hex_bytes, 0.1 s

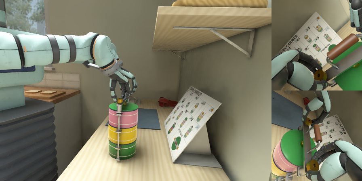R -55 139 545, -1 100 0, 74 0 68, 20, tips 12 24 104, 20 56 105, 5 56 105. L -34 139 689, 0 100 0, -100 0 -3, 21, tips 13 -23 104, 20 -57 105, 5 -57 105. Base. Camera 1259, 1 19 98, 100 -4 0

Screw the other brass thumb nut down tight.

800800800802802A99ECD80F86B7DC7FA7E67F27FB7C97EA7FF7FF8067FA7FCA93EFE800800800800800800800800800800800800
